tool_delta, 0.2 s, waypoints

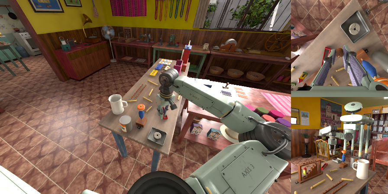R 104 460 384, 0 100 0, -91 0 -41, 21. Base. Camera 584, 0 65 76, 100 0 0

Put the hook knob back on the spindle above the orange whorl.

R472542420500500475479 B500500500
